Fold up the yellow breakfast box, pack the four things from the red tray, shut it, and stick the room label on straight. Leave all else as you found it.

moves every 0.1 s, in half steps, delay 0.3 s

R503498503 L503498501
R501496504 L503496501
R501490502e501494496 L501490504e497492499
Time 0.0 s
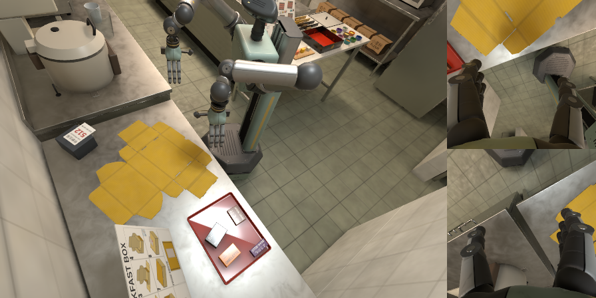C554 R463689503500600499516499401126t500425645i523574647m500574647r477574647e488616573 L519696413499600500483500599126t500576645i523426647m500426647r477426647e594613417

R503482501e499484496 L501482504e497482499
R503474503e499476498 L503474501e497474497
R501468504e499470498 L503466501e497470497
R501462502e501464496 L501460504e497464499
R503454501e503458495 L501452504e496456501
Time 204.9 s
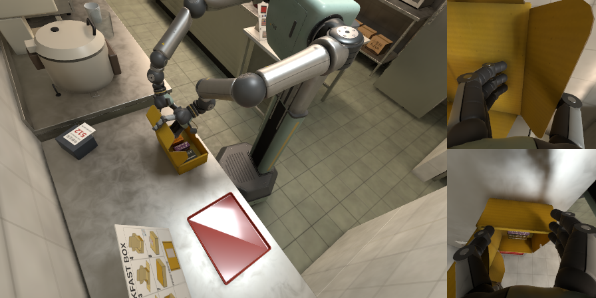C554 R463723445527587459573509568097t500442645i523556646m500556646r477557646e487613518 L462689399422535448471406481051t500536645i523467646m500467646r477467647e536607381

L495510491499500503500t500516497i500485497m500493498
L498512492t500510497i500495498r500496499
L498512492i500502500m500502500r500497499
Rr500483502 L498512494499500498500i500505501r500497500
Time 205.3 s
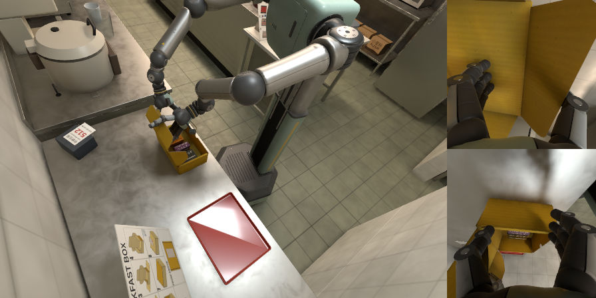C554 R463722445527587459573509568096t500442645i523556646m500556646r477557646e487613518 L461689399422534448471406481110t500564645i523437647m500437647r477440647e535606382

L500514494t500499501
L503516495501500497500t500497502i500503501r500500501
Rt500507500 L506518498503500495500t500494503
L508520500504500492500t500492504m500502500
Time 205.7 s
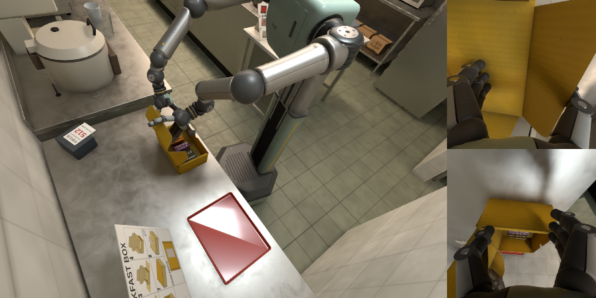C554 R463722445527587459573509568096t500442645i523556646m500556646r477557646e487613518 L461690398422534448471406481121t500575641i523433646m500436646r477435646e535606383

Rt500508500 L509520501504500492500t500487505i500503501m500504501r500503501
Rt500508501r500482502 L511520501504498492500t500484505i500505501m500505501r500504501
L511520503504498492500t500484504i500505501m500505501r500505500
L513518502506500492500
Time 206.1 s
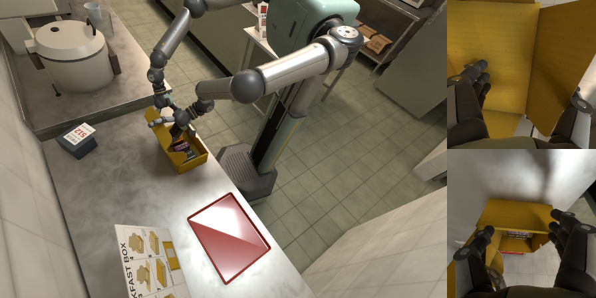C554 R463723445528587460572509568097t500442645i523556646m500556646r477557646e487613518 L462692399422538449468407480121t500576642i523436646m500436646r477435647e535605383

L513516502506500492500t500499500i500496499m500495499r500497499
Rt500509502 L513518502507500489500
L516520505507500487500t500503499i500496499
L516518505507500487500t500501500m500498500
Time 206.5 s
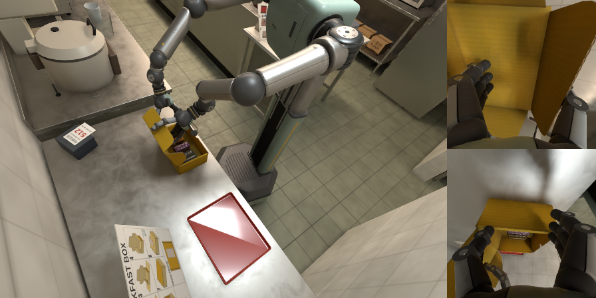C554 R463723445528587460572509568097t500441644i523556646m500556646r477557646e487613518 L464695400424543450464410476104t500563645i523440647m500442647r477440647e536607382

L518520505508500487500
Rr500481502 L516520505508498487500t500499501
Rt500509501 L516520505508498487500t500498501
L516520505510500484500t500496502
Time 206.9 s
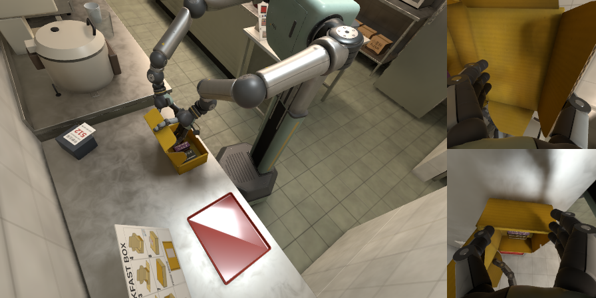C554 R463723445528587460572509568097t500442645i523556646m500556646r477557646e487613518 L467698402428550453458414473113t500567644i523436646m500436646r477436647e537607380

Rt500510501 L516520505510500484500t500492503
L514520504507500487500t500487504
L511520501505500490500t500483505
Lt500479506
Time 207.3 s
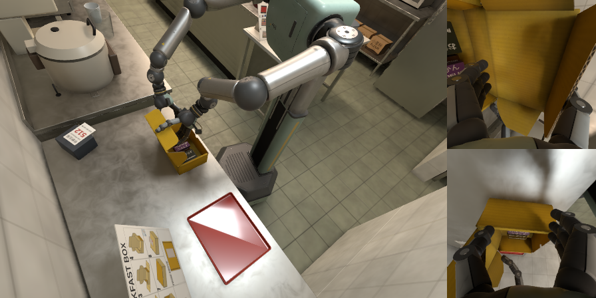C554 R463723445528587460572509568096t500442645i523556646m500556646r477557646e487613518 L470701405433559455451419468121t500575642i523436646m500436647r477436647e538608379

Lt500477506
Lt500475506
Rr500480501 Lt500473506
Lt500472506
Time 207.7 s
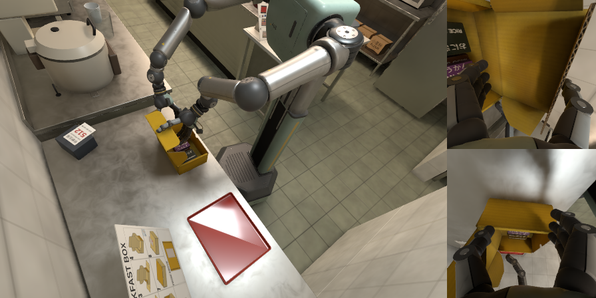C554 R463723445528587460572509568096t500442645i523556646m500556646r477557646e487613518 L472702405435562457448422466124t500578641i523436646m500436647r477436647e538608378

Rt500510501 L508512498504500492500t500471506
Rr500480502 L511506501507500487500t500471505e498490494
Rr500481502 L516496505511500482500t500471504
L526480511517500474500t500472504
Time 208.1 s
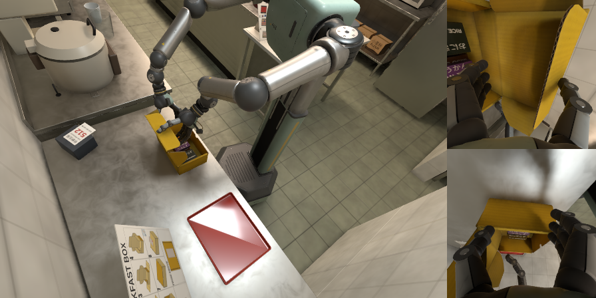C554 R463723445527587460572509568096t500442645i523556646m500556646r477556646e487613518 L472702405435562457448422466120t500574642i523436646m500436647r477436647e538608378

R508528498 L534464515523500466500t500474503
L536450514522500464500e507446475
L533444513519498467500e496426489
L535438510518498471500t500491501e501414489
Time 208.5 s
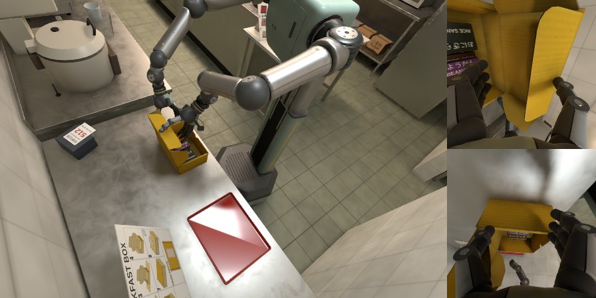C554 R463723445527587460572509569096t500442645i523556646m500556646r477556646e487614518 L475698407440570461442428462110t500564645i523436646m500436647r477436647e539605376

L537436510517498474500t500499500e505410490
Rt500509502 L542440506515498474500t500510500e512410490
L541446504515500474500t500517498e515416493
L534460502512500479500t500518497e516444491
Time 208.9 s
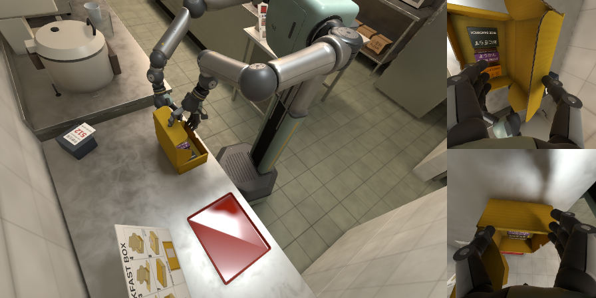C554 R463723445527587459572509569095t500443645i523556646m500556646r477556646e486614519 L482686412457586472428449453091t500545647i523436646m500436647r477436647e539590372

L519476500508498487500e510476493
Rr500481502 L510490497e506490494
L503496497t500504499
hold
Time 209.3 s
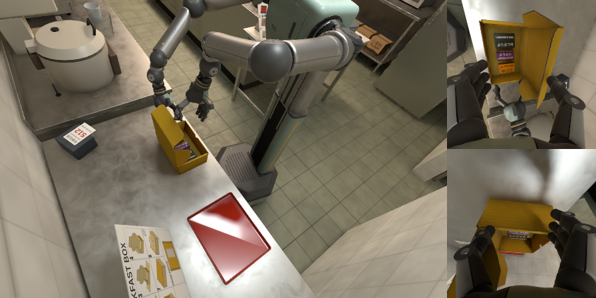C554 R463723445527587459572509569095t500443645i523556646m500556646r477556646e486614519 L490675414471594481421466449104t500558647i523436646m500436647r477436647e542574370

Rt500508501
Rr500480503
hold
hold
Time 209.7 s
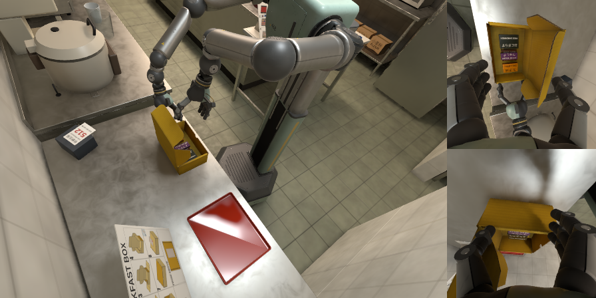C554 R463723445527587459572509568095t500443645i523556646m500556646r477556646e486613519 L492673414474595483421469447111t500565645i523436646m500436647r477436647e543573370

hold
Rt500507501
L498504494
Rr500481501
hold
Rt500507500
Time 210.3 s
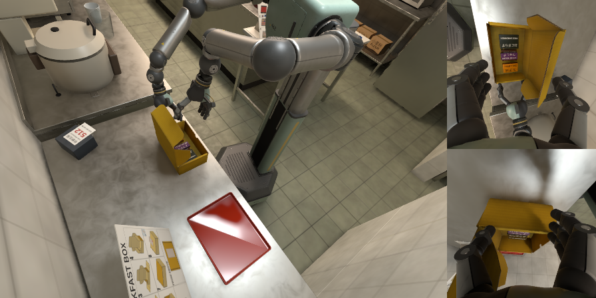C554 R463723445528587460572509569095t500443645i523556646m500556646r477556647e486613519 L492673414474595483421469447112t500565645i523436646m500436647r477436647e543573370

L499502498
Rt500507500
R508526500
R508522500t500507501
R506514500
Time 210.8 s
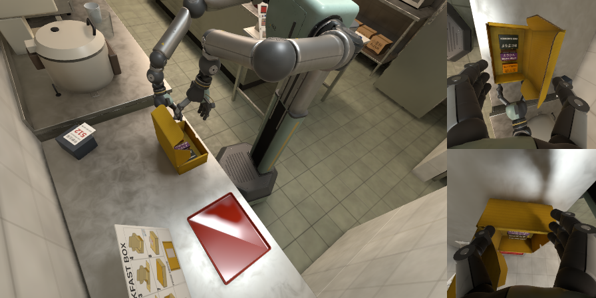C554 R463723445528587460572509569096t500443645i523556646m500556646r477556647e486613519 L491674413474595483421469447112t500565645i523436646m500436647r477436647e543573370

R506504500501502502500
R504492499r500483501
R504482499499500503500t500504501r500489501
R502476499t500499500r500497500
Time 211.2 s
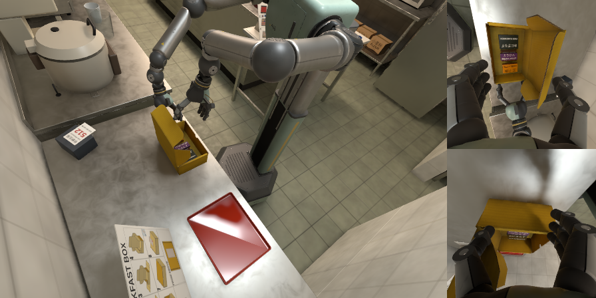C554 R463723445528588460572508569095t500443645i523556646m500556646r477554647e486613519 L491674413474595483421469447112t500565645i523436646m500436647r477436647e543573370

R501480502500500500500t500497500r500512499
R501488502t500496500r500516499
Rt500495500r500514499
R504500501t500495499r500508499
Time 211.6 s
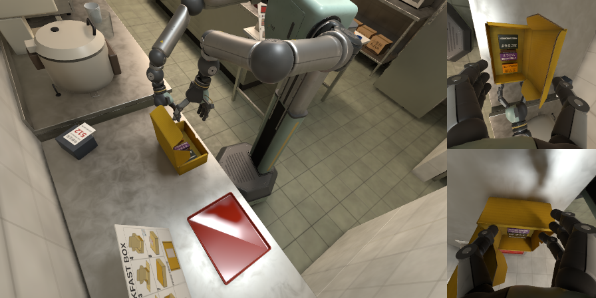C554 R463720445527587460572509569090t500448646i523556646m500556646r477539648e485611522 L491674413474595483421469447112t500565645i523436646m500436647r477436647e543573370

R506502500501498502500 L502500499
R508504500501498504500t500496499
R508504500
R508502500501498502500
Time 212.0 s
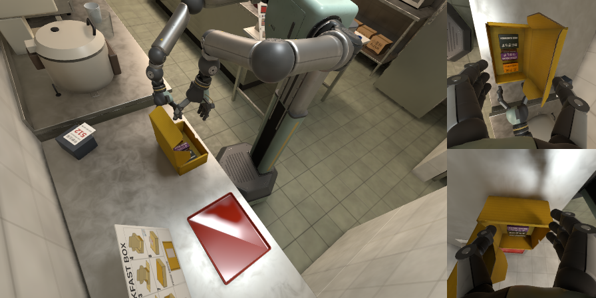C554 R463719445528587460572508569094t500444646i523556646m500556646r477554647e485610522 L491674413474595483421469447112t500565645i523436646m500436647r477436647e543573370

hold
hold
hold
hold
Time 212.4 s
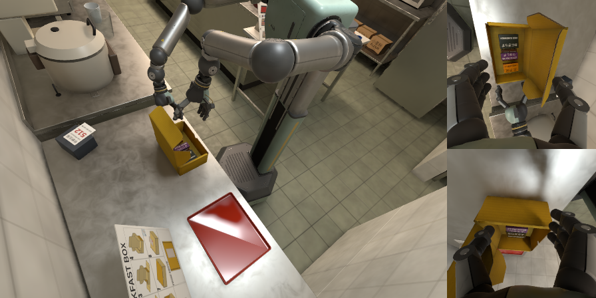C554 R464720445527588461571509570097t500441645i523556646m500556646r477556647e485610522 L491674413474595483421469447112t500565645i523436646m500436647r477436647e543573370

hold
R502498499
Rt500500499
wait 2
R504502499
R506506498
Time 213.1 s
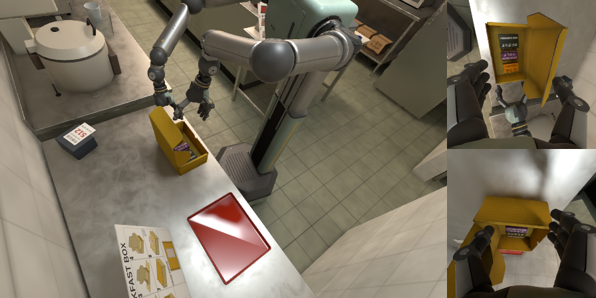C554 R464720444527588461571509570096t500442644i523556646m500556646r477556647e485610521 L491674413474595483421469447112t500565645i523436646m500436647r477436647e543573370

R506510498t500500501
R506512498
R506512498
R504508499t500501501
hold
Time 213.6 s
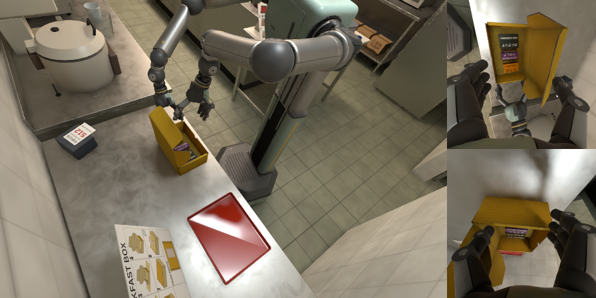C554 R464721444527588461571509570097t500442644i523556646m500556646r477556647e486611520 L491674413474595483421469447112t500565645i523436646m500436647r477436647e543573370

hold
hold
R503508501
R503510501
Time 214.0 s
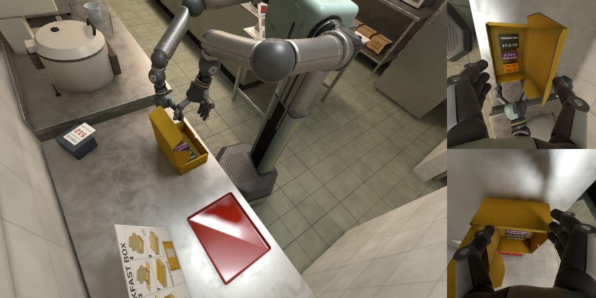C554 R464722444526588461571510570096t500442645i523556646m500556646r477556647e486612520 L491674413474595483421469447112t500565645i523436646m500436647r477436647e543573370

R505516503
R503522503
R503524503
R503526503
hold
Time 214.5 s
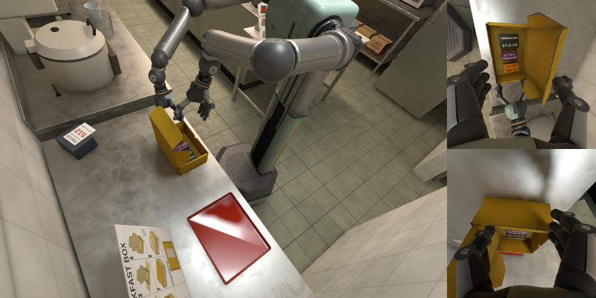C554 R464722443526588460571511569095t500443645i523556646m500556646r477557646e486613520 L491674413474595483421469447112t500565645i523436646m500436647r477436647e543573370

Rt500499500r500498501
Rr500497501
R506526505
Rt500498500r500496502 L499500496t500498500i500502500m500502500r500502500
L502498487502502499500t500494500i500506500m500505500r500505500
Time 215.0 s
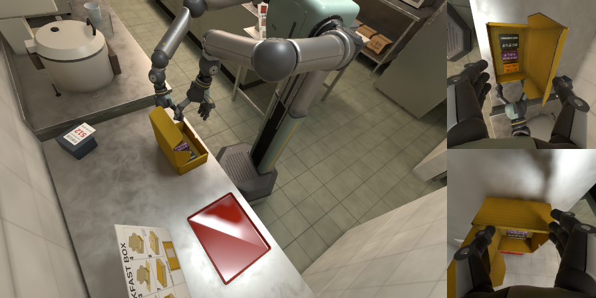C554 R464722443526587459571511569095t500444645i523556646m500556646r477558646e486613520 L491674413474595483421469447112t500565645i523436646m500436647r477436647e543573370

L508498470506504500500t500491500i500509500m500509500r500508500
Rr500496502 L516498443511506501500t500489500i500511500m500510500r500510500
L522498422513510502500i500511500m500511500r500511500
L526496410515512502500t500494500i500511500m500511500r500511500
L526498408517512501500t500495500i500511500m500512500r500512500
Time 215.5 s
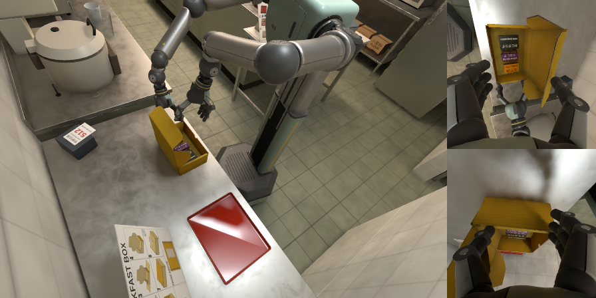C554 R464723443527587459571511569095t500443645i523556646m500556646r477557646e486613519 L492674410474595485420470448102t500561645i523442646m500441647r477440647e546573366

Rt500498501 L515506414520514502500t500494500i500512500m500512500r500512500e602516439
Rr500495502 L502516418522518504500t500492500i500505500m500505500r500510500
L482530428528522504500t500491500i500505500m500505500r500505500
L465546434535528504500t500490500i500503500m500504500r500503500
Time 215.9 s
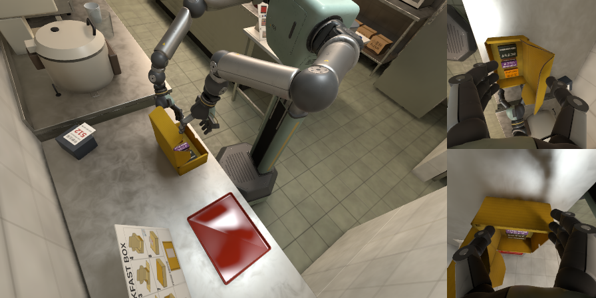C554 R464723443527587459571511569095t500443645i523556646m500556646r477557646e486613519 L497673392472596497416474452081t500553645i523455646m500454647r477454647e567576348

L457558442537534505500t500491500i500503500r500502500
L455566451538540507500t500498500i500503500m500503500r500504500
L464570473535546506500t500499500i500501500m500501500r500501500
L473570494533550504500t500497500e401550552
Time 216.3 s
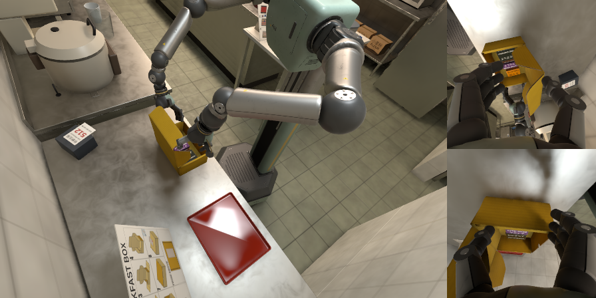C554 R464722444527587459571511569096t500442645i523556646m500556646r477556647e486614519 L494679376471593522410481462065t500544645i523462646m500462647r477462647e580583341

Rr500495501 L479562519526544504500t500496500i500501500m500502500r500501500
L482544541518530503500t500499500i500500501m500501500r500499500
Rr500494501 L495526558509516501500t500499500i500500501
L510510564501506504500t500499500i500499500m500499500
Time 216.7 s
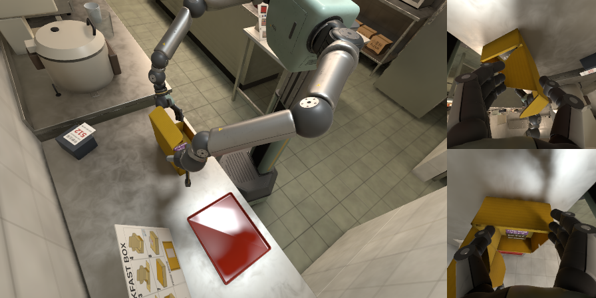C554 R464722443526587459571511569095t500443645i523556646m500556646r477557647e486613520 L487694370482582554402485490059t500541645i523464646m500464647r477464647e566594348

L522508562493500511500i500500499
L529512560486500521500
L536522554475500535500r500501500
Rt500497500r500493502 L540532546467500548500t500498500
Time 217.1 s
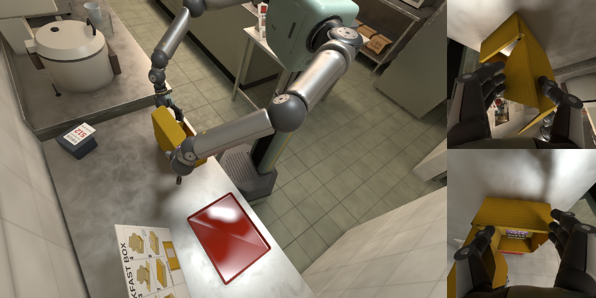C554 R464722443526587459571511569095t500443645i523556646m500556646r477557646e486613520 L486701381489577563402483504056t500539645i523464647m500464647r477463647e559599353

L537538539464500553500r500502500e570516470
L535542531466500551500
Rt500498500 L528536523473500540500t500497500
L517526516481500527500e532536496
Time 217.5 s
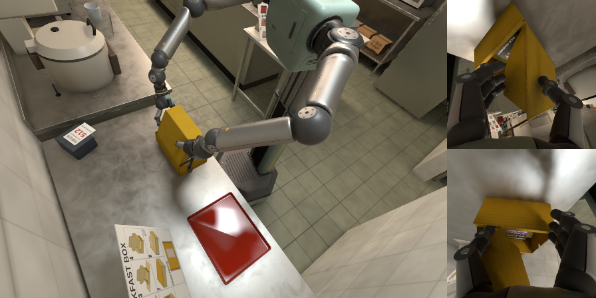C554 R464722443526587459571511569096t500443645i523556646m500556646r477557646e486613520 L493705392468581549409459509057t500539645i523464646m500464647r477463647e575599344

R503526503 L509514508490500514500
Rt500499500
Lt500497499
hold
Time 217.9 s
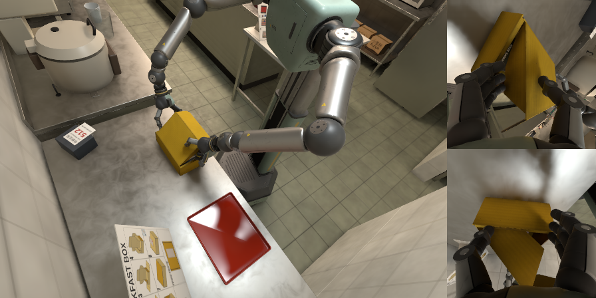C554 R464723444527587459571510569097t500441645i523556646m500556646r477556646e486614519 L498712396444577532425437520057t500539645i523464646m500464647r477463647e584605341

Rt500500501 Lr500502499
hold
Rt500501500 Lt500496500
Rt500501500 L502500499504506492500r500502500
L503498495507514483500
Rt500502501r500493502 L502494487513526467500
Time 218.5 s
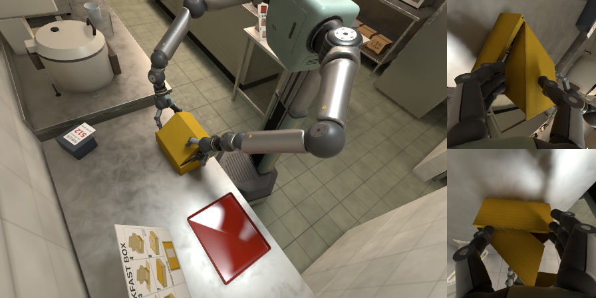C554 R464723444527587459571510569097t500441645i523556646m500556646r477556646e486614519 L498713396442576530426436521057t500539645i523464646m500464647r477464646e585607341

L504490480519536452500
L504484478518540442500
L505482477511538436500t500495499
Rt500503501r500492501 L505476488489528438500r500499500e370474580
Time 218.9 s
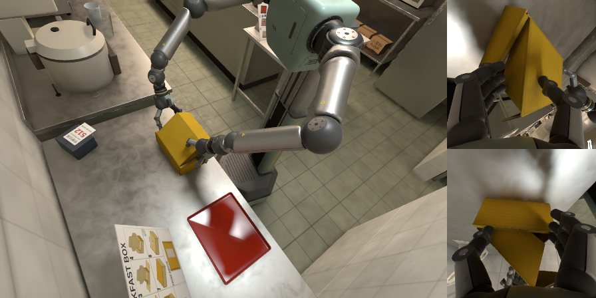C554 R464723443527587460571510569097t500441644i523556646m500556646r477556646e486614519 L499712395457580541421444526057t500539645i523464646m500464647r477464646e581603342

L505470496466518444500e379474590
L509470508450504448500t500497500e393476594
Rr500491502 L509472516446488454500e413476596
L507476529448468462500e433490580
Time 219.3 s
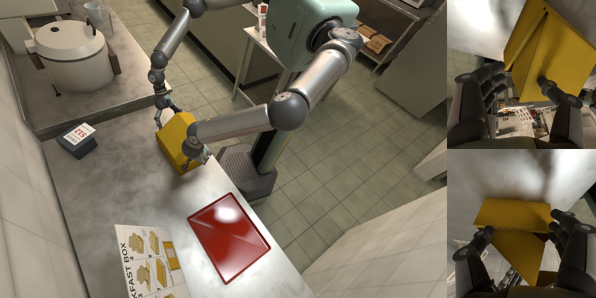C554 R464723443527587459571510569097t500442645i523556646m500556646r477557646e486613519 L502708391511587547413486546055t500536644i523464646m500464647r477465646e558597353

Rt500503501 L506482538454448473500t500499500e462496552
L500490546465434488500t500501500e489502512
Rt500504501r500491502 L491494553475428501500e511506482
L484498557480434510500t500502500e518516476
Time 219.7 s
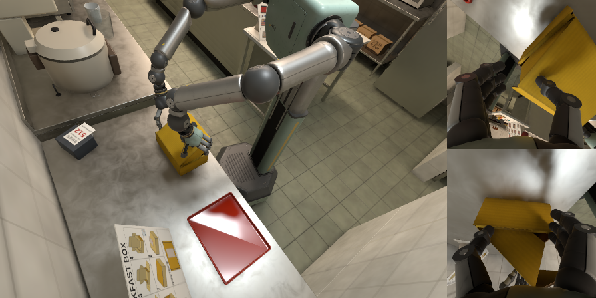C554 R464723443527587459571510569097t500441645i523556646m500556646r477557646e486614519 L504702395535592519408529528053t500535645i523464646m500464647r477464646e540592371

Rt500504502r500490502 L479500559482442516500e512514484
L473502561481452519500t500502501e500512500
Rt500505502 L467502563481462519500t500502501
L468504558479470521500
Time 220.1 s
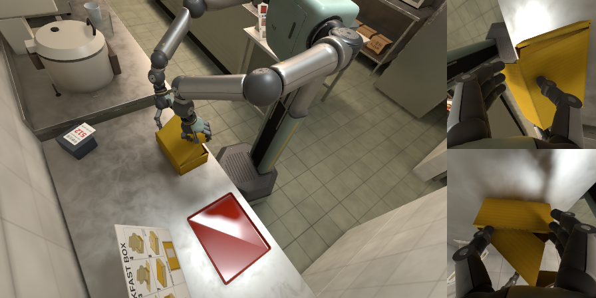C554 R464723443527587459571510569097t500441645i523556646m500556646r477557646e486614519 L501700407524596517407527474054t500536644i523464646m500464647r477464646e542593369

L469504549478474524500
Rr500490503 L475514535475482529500
Rt500505501 L481522519473490534500
L483526505476496531500
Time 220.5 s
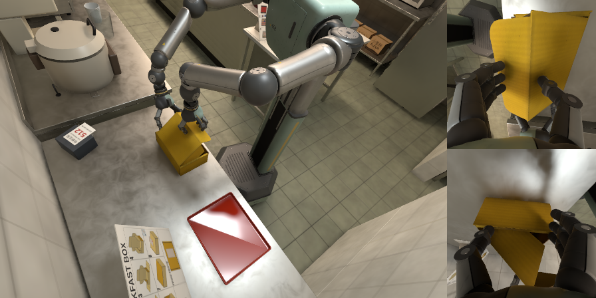C554 R464723443527587459571510569097t500441645i523556646m500556646r477557646e486614519 L495701418507599508415510448056t500538645i523464646m500464647r477464646e540595371

Rt500506500 L480526496482500522500m500501500e490524522
L474526485495500506500
L468524479509500489500
Rr500489501 L473516479514500483500i500501501r500501501
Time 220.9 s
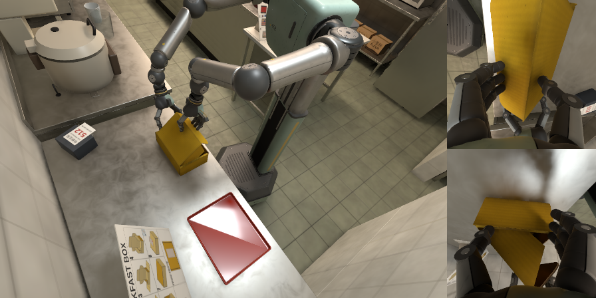C554 R464723443527587459571510569097t500442645i523556646m500556646r477557647e486614519 L489705423483598487422479441057t500538645i523464646m500463647r477464646e536597378

L481510485512500484500
L489504491507500489500m500502500
Rt500507501 L494502495503500497500
Li500503500m500503500
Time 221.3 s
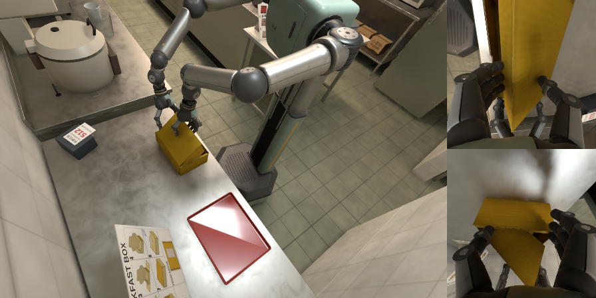C554 R464723443527587460571510570097t500441645i523556646m500556646r477557647e487614518 L484709420490599492421487441057t500538645i523463647m500463647r477463647e535601380

Lr500503500
hold
Lm500503500
Rt500508502 Li500503499m500503500r500503499
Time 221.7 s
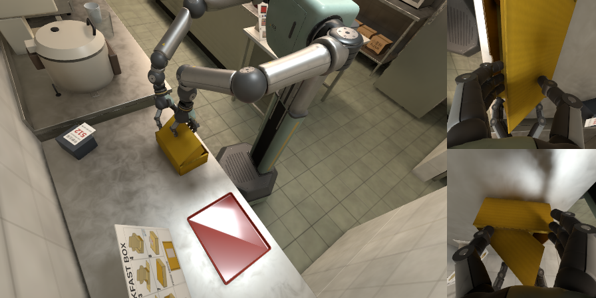C554 R464723443527587459571510569097t500441644i523556646m500556646r477556646e487614519 L483709419493600494420491440057t500538645i523463647m500463647r477463647e535601380

L499504498499500503500t500499499
L502510499495500506500i500503499m500503500
Rt500509501r500488502 L505518503491500511500
Rt500509501 L510526505486500517500
R503522503 L510530505484500522500i500502500
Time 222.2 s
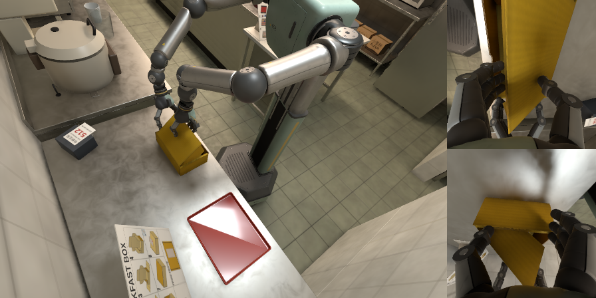C554 R464723443527587459571510569097t500441645i523556646m500556646r477556646e487614519 L483709419492600494420490440056t500538645i523464646m500464647r477464647e535601380

R499516504504496501500 L510532505484500524500
R493504504504494501500 L510526505487500519500
R485488507505494503500 L507516502491500511500
R478472517503494503500 L506510500495502506500t500498501i500502501
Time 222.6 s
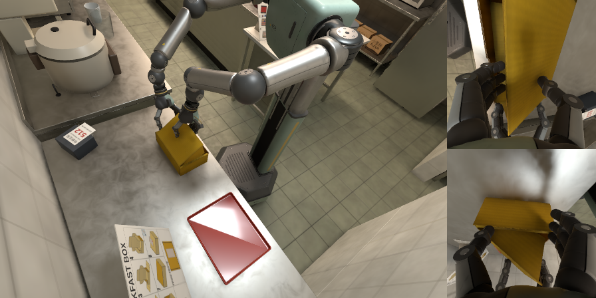C554 R464723443527587459571510569096t500442645i523556646m500556646r477557646e487614519 L485713420483598486422478442055t500538644i523465646m500464647r477465646e535604381

R475460529501496502500t500498500r500496500 Lr500499501
R478458536t500494499r500506499 L512498505504500492500t500497500i500502500r500501500
R478460538t500494499r500510498 L515496508513500481500t500494499i500504499m500503499r500503500
R482470529 L519498509523500468500t500492499i500504499
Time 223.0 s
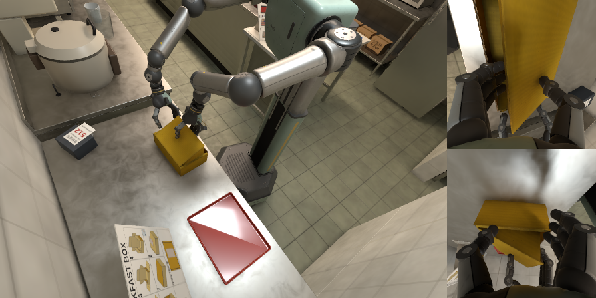C554 R460720445528588462569509572089t500449646i523556646m500556646r477546648e486611518 L485718421471593478426464444058t500541645i523464646m500465647r477465646e535607383

R488480516 L522502510532500454500i500503499
R496490508 L518512511529502459500m500502500r500502500
Rt500499500 L515522508521500474500i500503500m500503500
R503500501r500501500 L513530508514500483500t500489499m500505499r500504499
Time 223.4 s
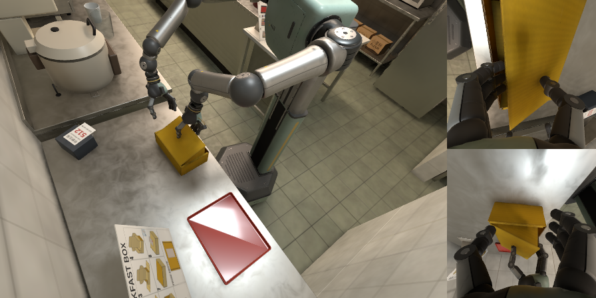C554 R455712453528588462568510572094t500444645i523556646m500556646r477553647e484605524 L488717423483598487422478441059t500542645i523464647m500465646r477466647e536606381

L512530505
L508522506t500498500i500499500m500498500r500498500
L509520503t500501501
Lt500502502
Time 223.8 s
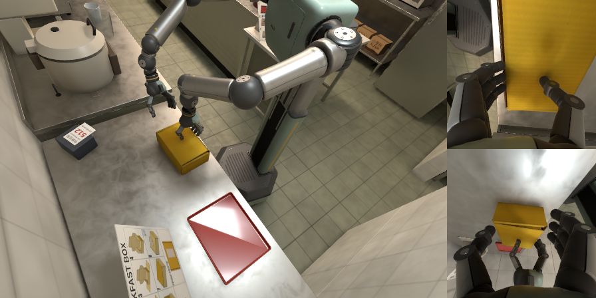C554 R454711453528588462568509572095t500443645i523556646m500556646r477555646e483604525 L490720424503600502420503440055t500539644i523465647m500466646r477466647e536609382

Lr500497500
Li500499500
Lt500502502r500497500
Li500499500r500499500
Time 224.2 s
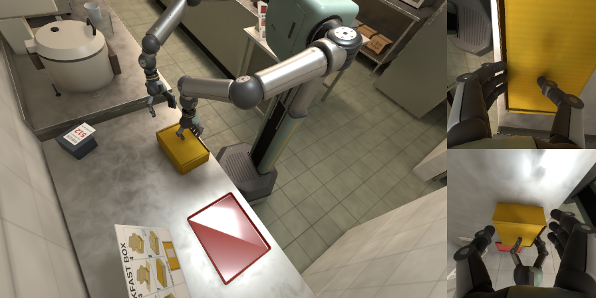C554 R455711454528588462568509572096t500443645i523556646m500556646r477556646e483604524 L490722425502600502420503440054t500537644i523465647m500465646r477466646e536610383

hold
Lt500503502
hold
Lt500503503
hold
L509520501
hold
